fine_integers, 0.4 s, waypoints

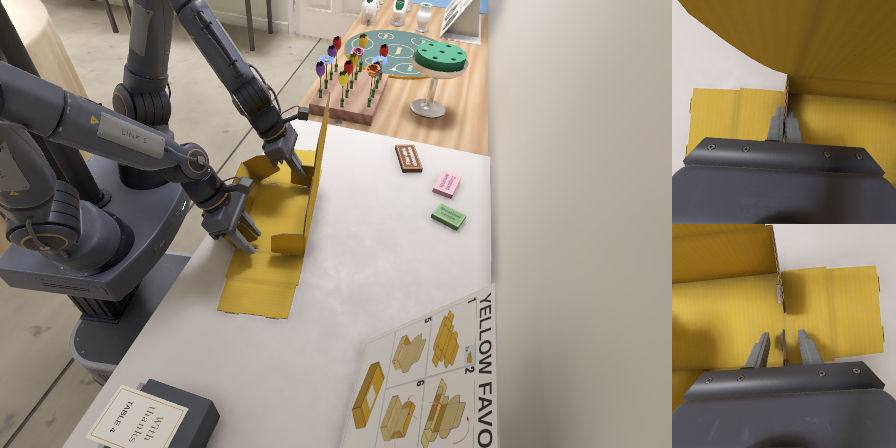R 423 -118 36, 47 0 -88, 1 -100 0, 40. L 491 113 49, 48 0 -87, 1 -100 0, 2. Base. Camera 633 -644 686, -4 68 -73, 99 11 6
42319,-11828,3629,30477,100,7587,4019,49133,11321,4885,-30395,-83,-7848,220,0,0,0

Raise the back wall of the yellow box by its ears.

44002,-11812,2442,30480,97,7541,4019,48777,11285,4501,-30070,-34,-8988,0,-1,8,1
